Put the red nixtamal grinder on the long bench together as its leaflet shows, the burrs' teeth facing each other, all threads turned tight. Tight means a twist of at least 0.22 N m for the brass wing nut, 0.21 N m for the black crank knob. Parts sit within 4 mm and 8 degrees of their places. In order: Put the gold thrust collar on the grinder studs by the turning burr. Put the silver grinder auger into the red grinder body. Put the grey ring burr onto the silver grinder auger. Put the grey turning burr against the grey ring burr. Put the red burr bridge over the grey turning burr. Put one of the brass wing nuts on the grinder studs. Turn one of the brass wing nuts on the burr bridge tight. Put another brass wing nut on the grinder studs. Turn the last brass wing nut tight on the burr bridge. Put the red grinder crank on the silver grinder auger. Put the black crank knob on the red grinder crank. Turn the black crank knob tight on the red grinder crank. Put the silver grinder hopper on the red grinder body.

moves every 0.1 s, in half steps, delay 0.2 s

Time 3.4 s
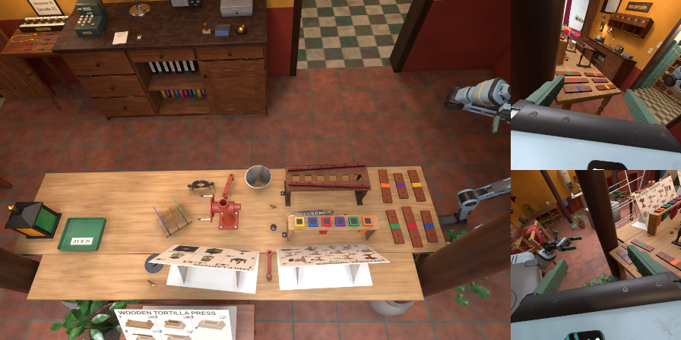C558 R758761448465529411409510539110e755803542 L759806353418507557556485582110e867846316

hold
R500496500 L500496500
R502486500e504484503 L500486500e498490502
R502472500e507470505 L500472500e497478504
R502460500500500502500e509458507 L500460500e497468504
R502452500e507452505 L502450500500500502500e494460497
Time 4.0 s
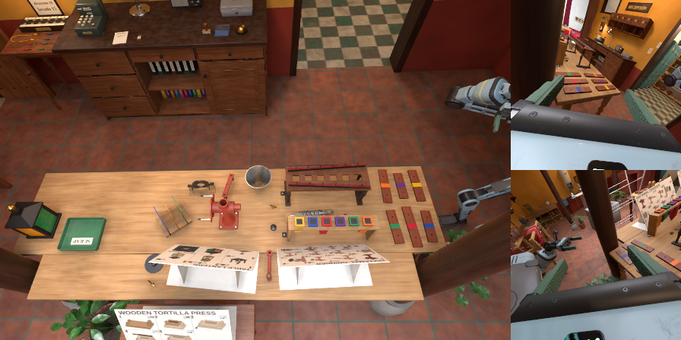C558 R758759448465529411409510539110e755802542 L759804353418507557556485582110e867845315

R502444500e504446501 L502442500e491456493
R502448500e506450501 L500448500e493458495
R502452500e508452503 L500452500e494458497
R500458500e510458503 L500458500e498462502
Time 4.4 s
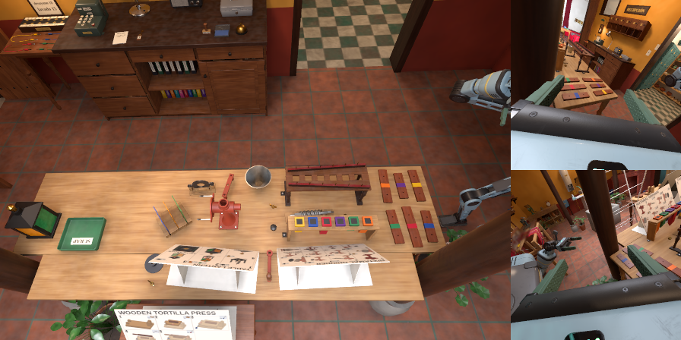C558 R759748448465529411409510539110e756792543 L759793353418507557556486582110e865837315

R500458500e512460504 L500460500e500462502
R500458500e513458506 L500458500e500460502
R502454500500500502500e514456504 L500454500e498458502
R502452500e516456504 L500454500e500456502
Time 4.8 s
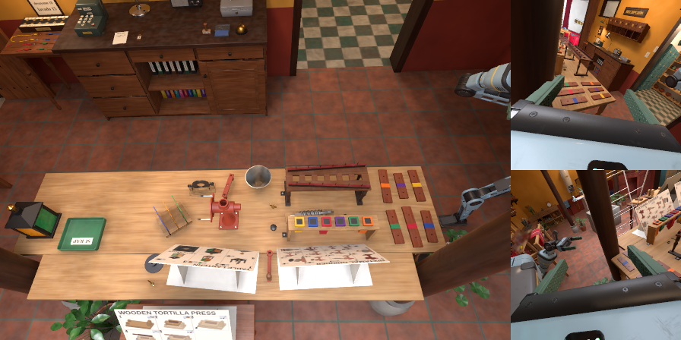C558 R759738448465529411409510539110e758782544 L759783353418506557556486582110e864828315

R502454500e517456507 L502456502e501456504
R500460500e519458507 L502458500e501458504
R500462500e521460507 L500460500e502458502
R498466500500500498500e523466508 L498468500e503460505
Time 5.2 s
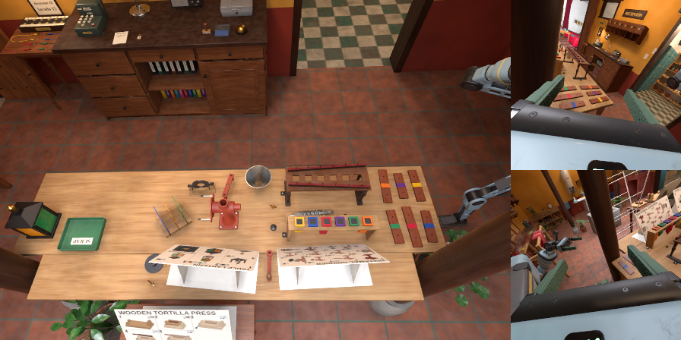C558 R759728448465528411408509539110e761772545 L759773353418506557556486582110e864819315

R494476499e529474510 L498480500e509464509
R492492499500500498500e525488510 L498494500500500498500e509476509
R494504499e512500504 L498504500
R498506500500500498500 L498504500500500498500
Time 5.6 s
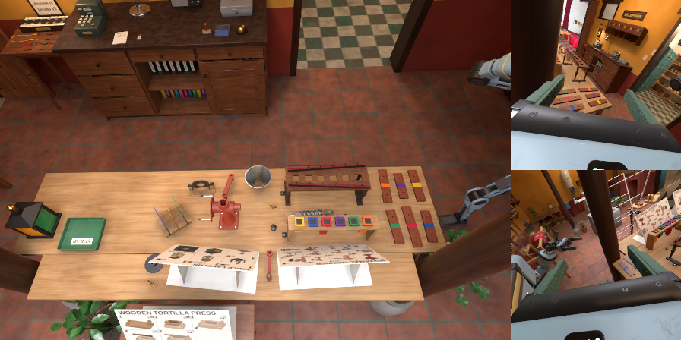C558 R759722448465528411408510539110e766765546 L759767353418506557556486582110e865810317

hold
R502494500
hold
hold
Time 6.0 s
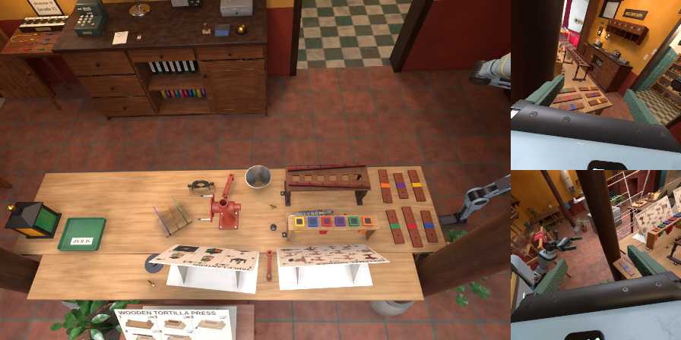C558 R758723448465529411409511539110e768765547 L759768352418507557556485582110e866809317

B501498501
B502495502
L500500502 B503493503
B504491504
B505488505
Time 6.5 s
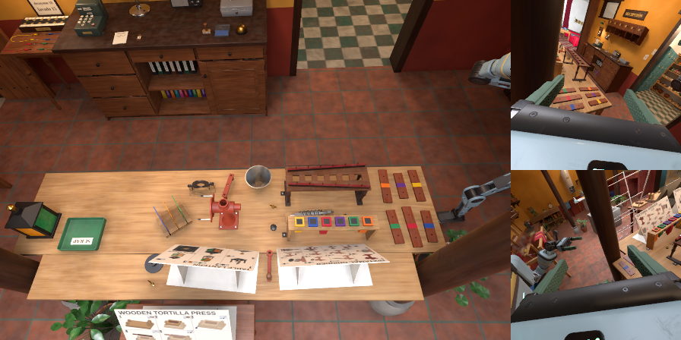C558 R758723448465529411408510539110e767765548 L759768353418507557556485582110e865809318

B506486506
B507484507
B508482508
B509479509
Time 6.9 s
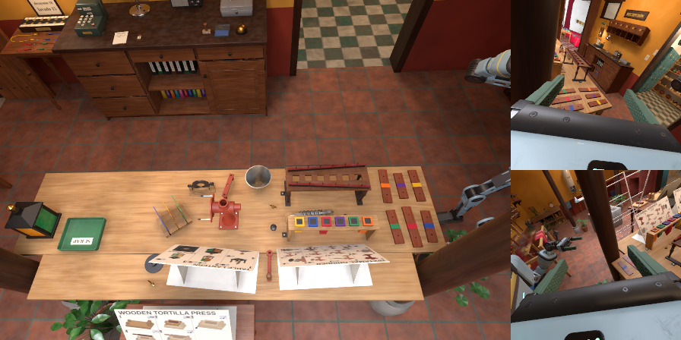C558 R755723451467529410408510537110e763765551 L757768356417507556554485583110e865809323

B510477509
B511476510
B512474511
B513472512
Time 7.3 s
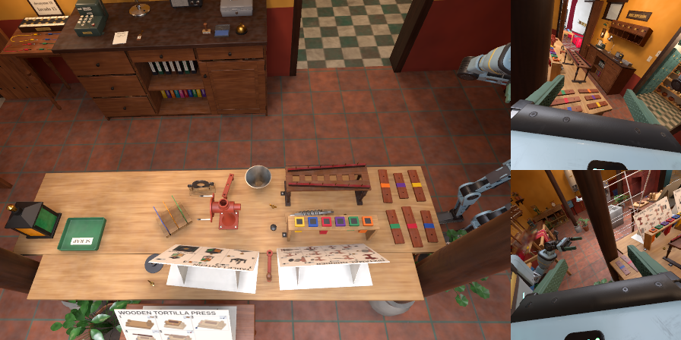C558 R750723457469529409407510535110e755765557 L754768362416507554552485584110e863809331

B514470513
B514469514
B514467514
B515466514
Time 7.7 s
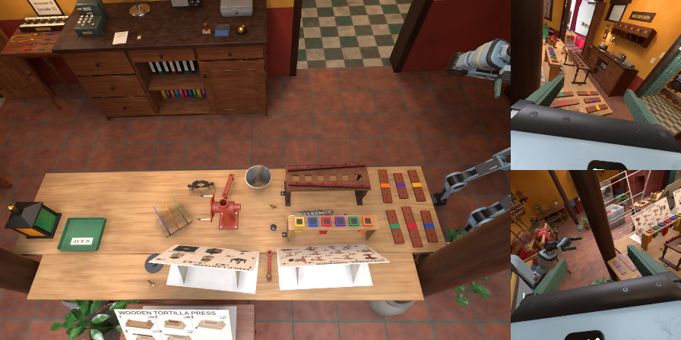C558 R742723464472529408406510532110e744765564 L750768369414507551549485586110e859809343

B516465515
B517463516
B517462516
R500500502 B517462516
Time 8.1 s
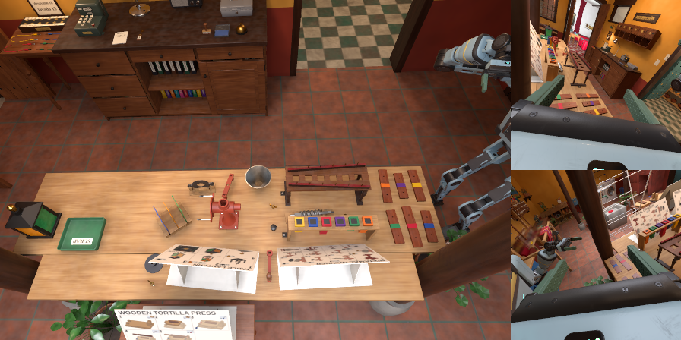C558 R733723473476529407404510528110e730765573 L745768379412507547546485588110e855809356

B518461517
B518460517
B518460517
B518460517
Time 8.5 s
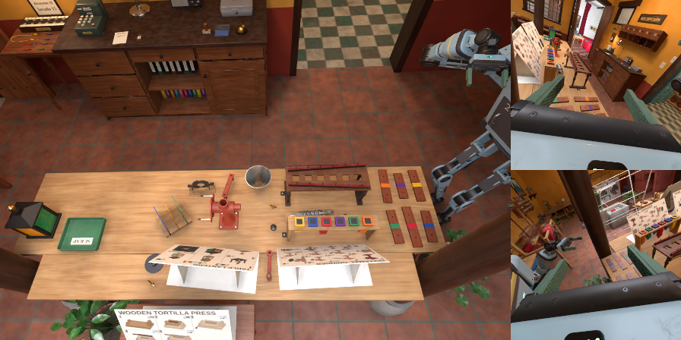C558 R721723483481529406403510523110e714765582 L738768389410507542541485590110e849809372

B519460518
B518460518
B518459517
B518459517
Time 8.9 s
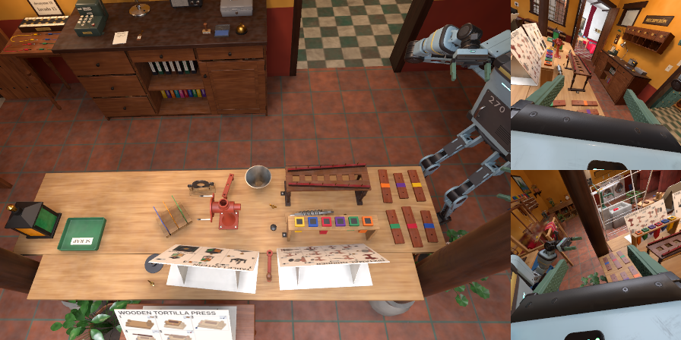C558 R709723492486529405402510518110e696765590 L731768399408507538536485592110e843809388

B518460517
B518461517
B518462516
B517463516
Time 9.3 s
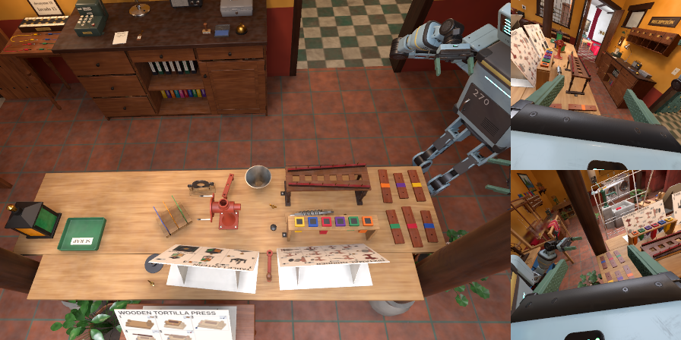C558 R696723501491529405401510513110e678765598 L723768409406507533532485594110e835809404

B516463516
B516464516
B516466515
B515467514
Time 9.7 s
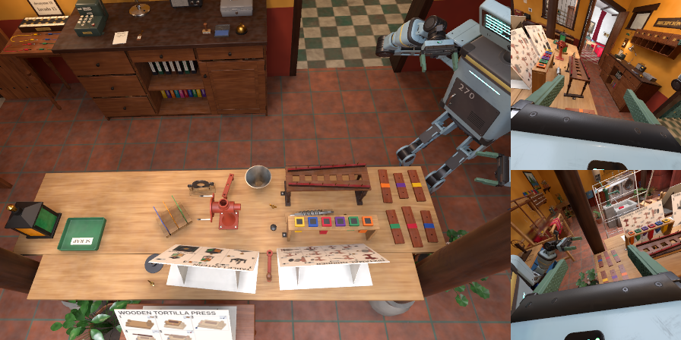C558 R683723508495529404401510508110e661765605 L715768417404507528527485595110e827809418

B514468513
B513470513
B513472512
B512473511
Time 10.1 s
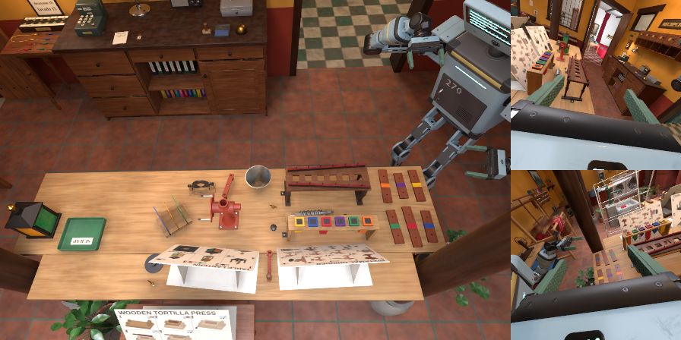C558 R672723513500529404401510504110e646765610 L707768425403507524523485596110e820809430

B511475511
B510477510
B509479509
B508481508
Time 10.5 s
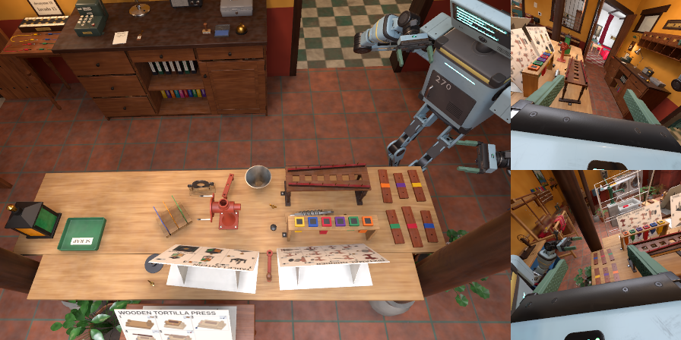C558 R663723518503529404401510500110e633765613 L701768431402507521519485597110e813809440

B508484507
B507486506
B505488505
B504490504
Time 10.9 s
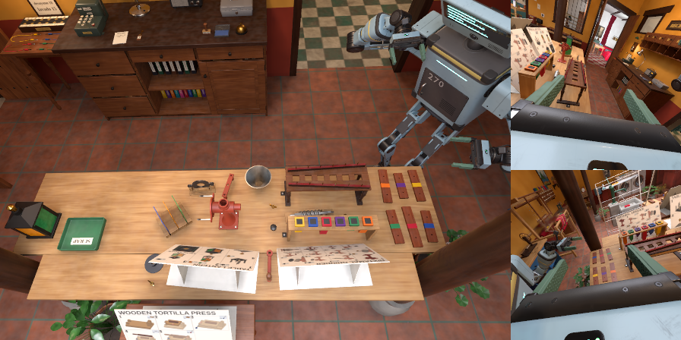C558 R656723521505529404401510498110e624765615 L696768435402507518517485597110e808809446

B503492503
B502495502
B501498502
B502498501
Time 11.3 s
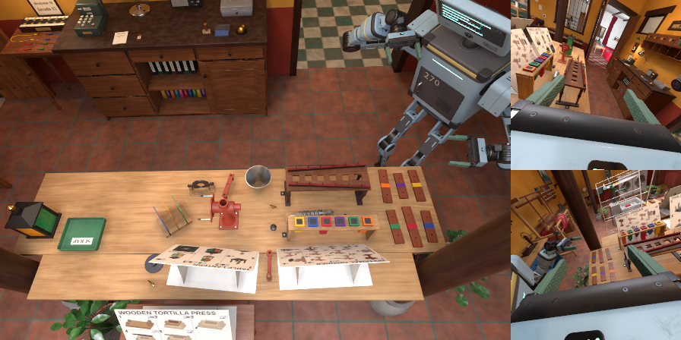C558 R653723523507529404401510496110e619765616 L694768437402507517516485598110e806809450

B504496503
B508492505
B513488508
B517484511
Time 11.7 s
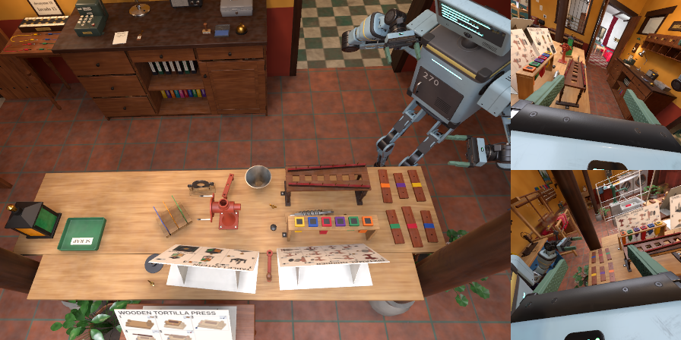C558 R652723522507529405401510496110e617765616 L694768437402507516515485598110e805809451

B521480514
B525477516
B529474518
B532471520
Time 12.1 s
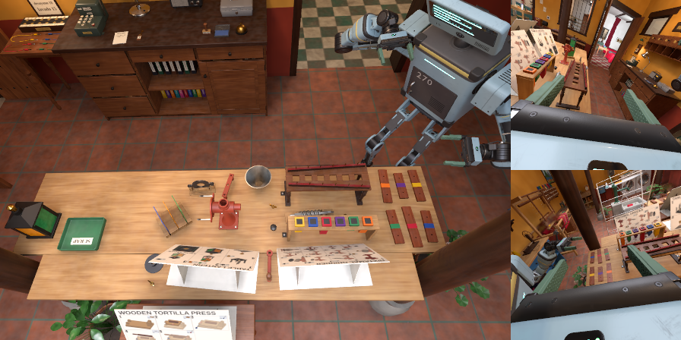C558 R644723521510529405401510493110e606765614 L688768437401507513512485598110e799809455

B534468522
B536466523
B539465524
B540464525
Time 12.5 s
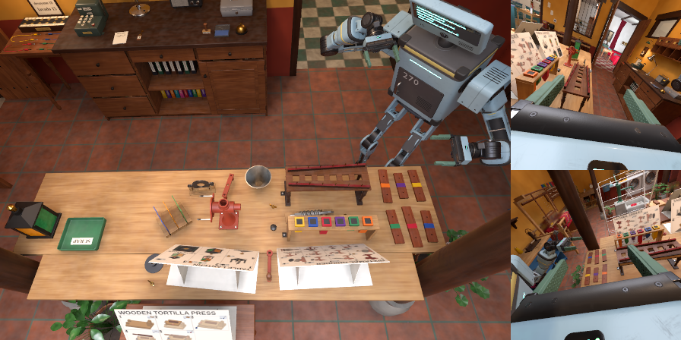C558 R628723518516529406401510487110e585765609 L677768437401507507506485599110e787809461

B541463526
B541463527
B541463527
B540463526
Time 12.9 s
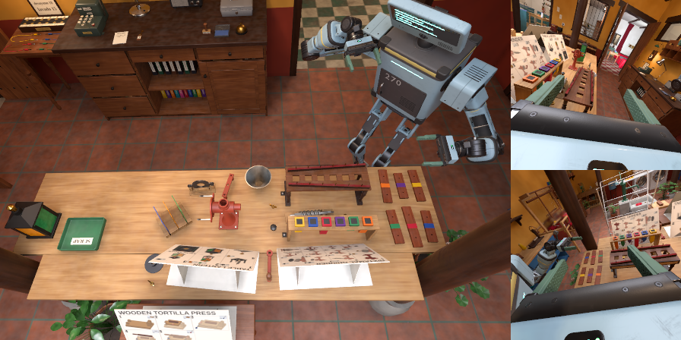C558 R608723513523529407403510480110e559765600 L663768436400507500499485599110e771809468

B540464525
B538465524
B536467522
B533470521
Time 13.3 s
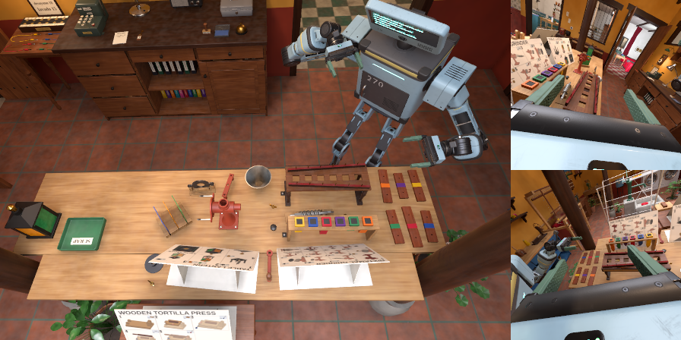C558 R588723507530529409405510472110e532765589 L649768434401507492491485599110e754809474

B530472519
B527475518
B523478515
B519482513
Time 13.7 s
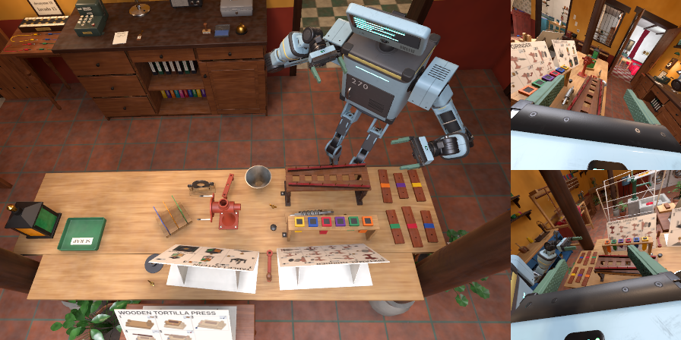C558 R572723500536529411407510466110e511765579 L637768431401507486485485598110e740809478

B516486510
B511490507
B507493504
hold
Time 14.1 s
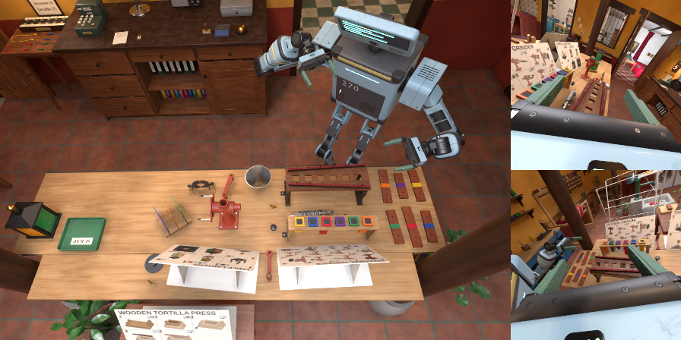C558 R562723495539529413408511462110e499765571 L631768429402507482481485597110e731809480

hold
hold
hold
hold
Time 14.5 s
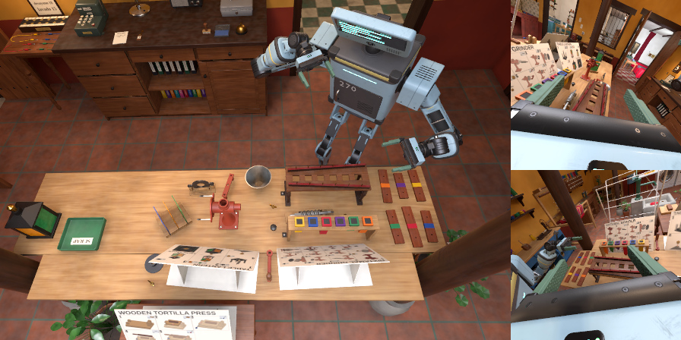C558 R560723494540529413408510461110e496765570 L629768428402507481480485597110e729809480

hold
hold
hold
L490514486500504490486
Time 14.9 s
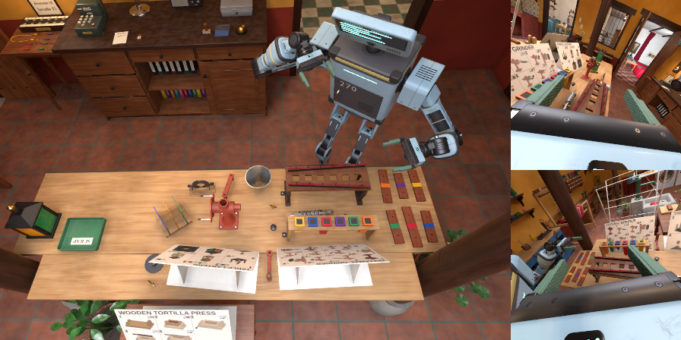C558 R560723494540529413408510461110e496765570 L629768428402507481480485597110e729809480

L480528473500506476463
L468544455497510463500
L462556446497512453466
L464556444497512453500
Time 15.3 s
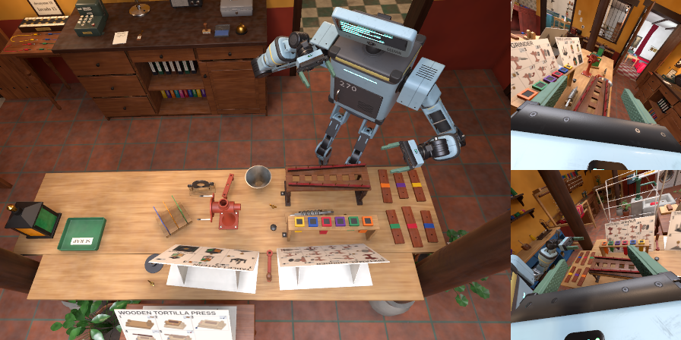C558 R561723494540529413408510461110e496765570 L627771426403515484482487597093e730805475

L472550447499510455500e470434419
L473550449498510457487e438476430
L469550449499512455500e411500434
L465552448499512455500e402496437
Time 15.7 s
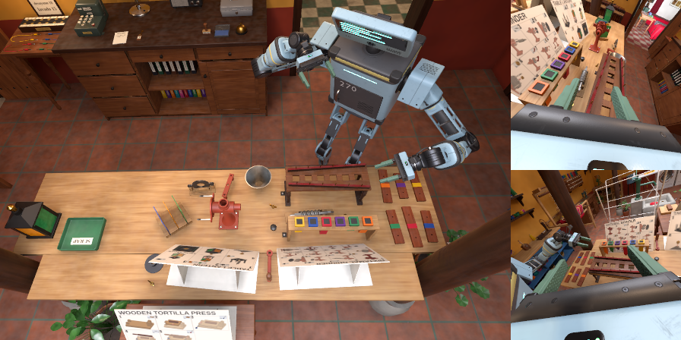C558 R560723494540529413408510462110e496765570 L619782414412546492487494599059e727789456

L468548447497512455500e407484444
L473542453496510459500
L482528469498506471500
L491518482499504482500
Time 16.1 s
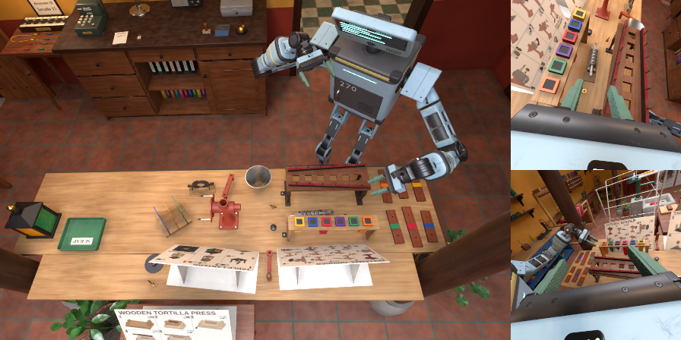C558 R560723494540529413408510462110e496765570 L613794403430572498495498600046e708788443

L495510491
L497502495498500498500
hold
hold
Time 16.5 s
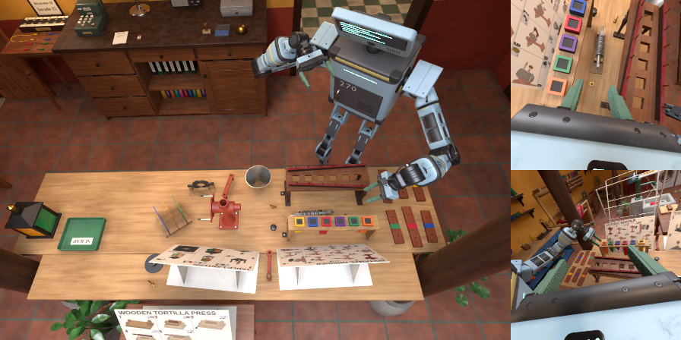C558 R560723494540529413408510461110e496765570 L610798398442582499499500600046e699785438

L500500500
hold
L498506500
L493522503
L487540506
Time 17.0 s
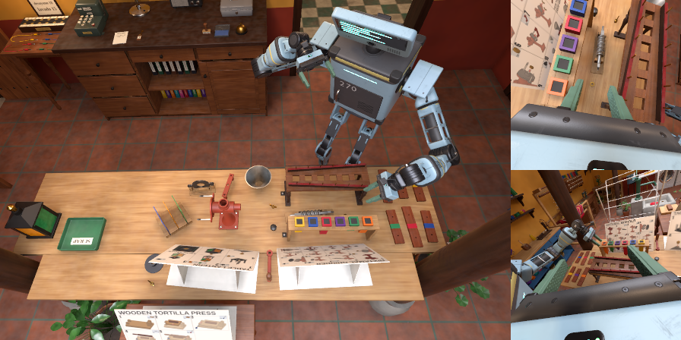C558 R560723494540529413408510461110e496765570 L610798398442582499498500600046e698785438

L481552505500500498500
L481558505
L483562506
L487566504
